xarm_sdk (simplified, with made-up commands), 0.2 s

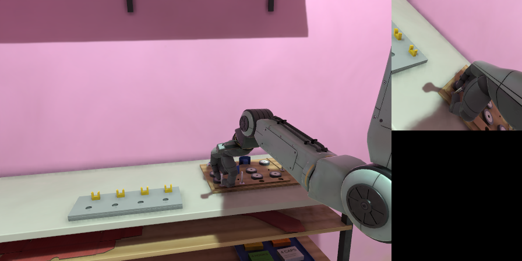R 237 -508 22, 3 -10 -99, 32 -94 10, 7, tips 22 37 129, 24 75 130, 8 52 90, -13 49 80. Base. Camera 385 254 378, -9 -97 -23, -99 10 -4
arm.set_servo_cartesian([236.9, -508.2, 22.3, 174.1, 0.2, 18.6])
arm.set_gripper_position(53)
arm.move_thumb(22.3, 37.3, 128.7)
arm.move_index(23.7, 74.8, 130.2)
arm.move_middle(7.9, 52.4, 89.8)
arm.move_ring(-13.2, 48.6, 80.1)
base.move(0.0, 0.0, 0.0)

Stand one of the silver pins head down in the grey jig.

arm.set_servo_cartesian([237.0, -508.1, 22.4, 174.1, 0.2, 18.6])
arm.set_gripper_position(22)
arm.move_thumb(22.3, 41.3, 128.7)
arm.move_index(24.7, 70.8, 130.2)
arm.move_middle(7.9, 52.5, 90.1)
arm.move_ring(-13.2, 48.6, 80.2)
